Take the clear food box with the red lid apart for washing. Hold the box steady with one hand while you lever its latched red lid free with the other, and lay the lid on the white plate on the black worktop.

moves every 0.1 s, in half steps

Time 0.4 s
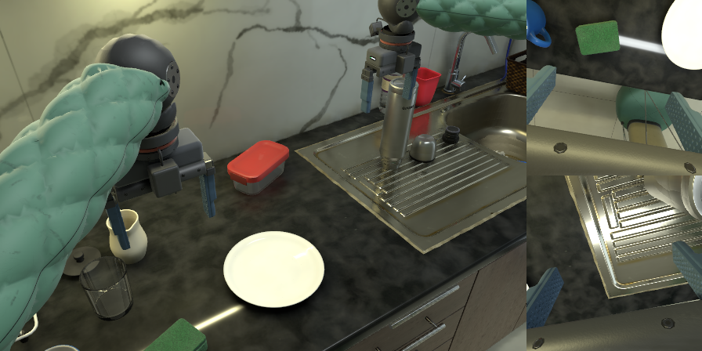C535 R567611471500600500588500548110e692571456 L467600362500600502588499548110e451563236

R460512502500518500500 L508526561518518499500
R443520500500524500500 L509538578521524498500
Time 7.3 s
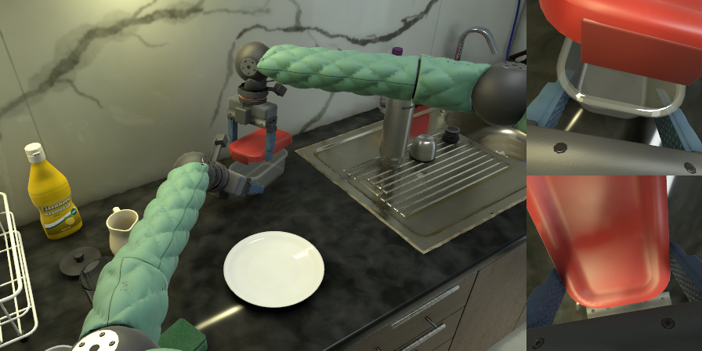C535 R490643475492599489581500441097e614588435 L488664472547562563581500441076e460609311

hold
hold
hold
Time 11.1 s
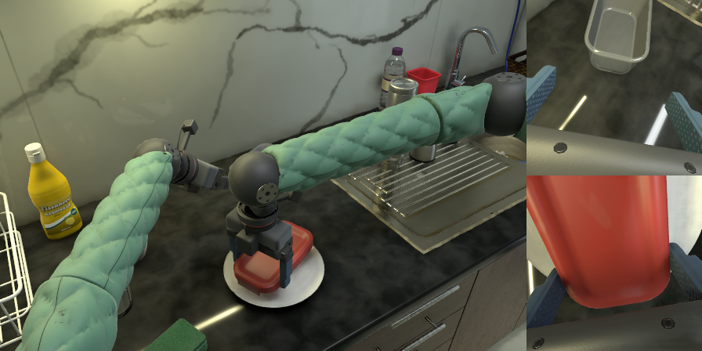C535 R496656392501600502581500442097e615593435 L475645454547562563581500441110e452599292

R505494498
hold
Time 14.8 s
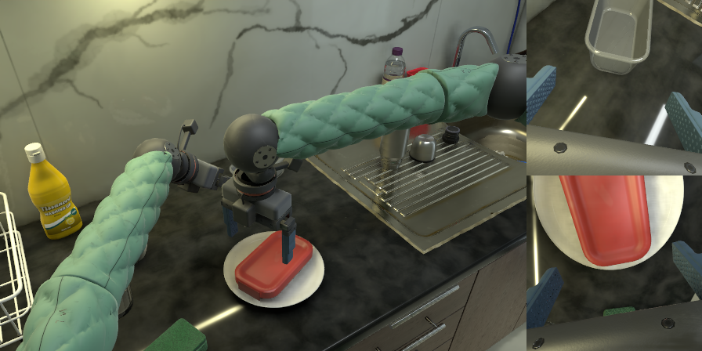C535 R496640392501600503582500442110e614584435 L475645454547562563581500441110e452599292

hold
hold
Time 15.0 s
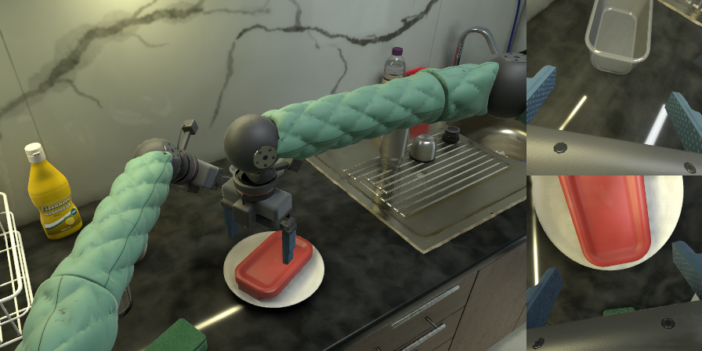C535 R496640392501600503582500442110e614584435 L475645454547562563581500441110e453599292

hold
hold
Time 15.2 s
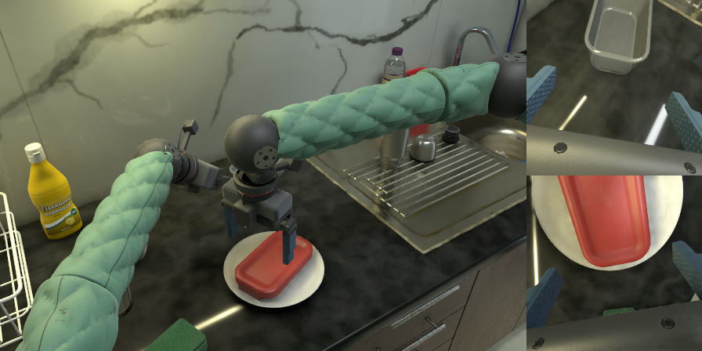C535 R496640392501600503582500442110e614584435 L475645454547562563581500441110e453599292

hold
hold
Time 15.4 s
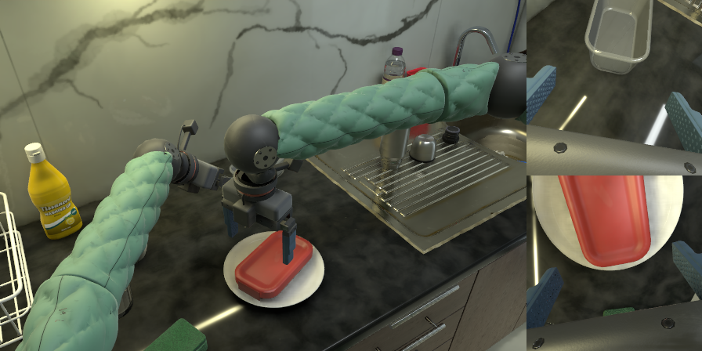C535 R496640392501600503582500442110e614584435 L475645454547562563581500441110e453599292

R503496499
hold
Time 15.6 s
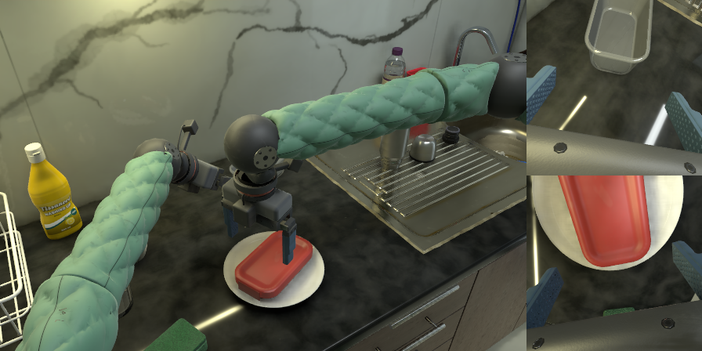C535 R496640392501600503582500442110e614584435 L475645454547562563581500441110e453599292

hold
hold
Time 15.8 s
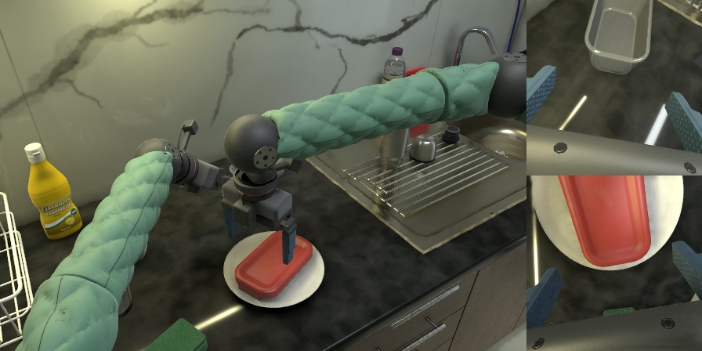C535 R496640392501600503582500442110e614584435 L475645454547562563581500441110e453599292

done
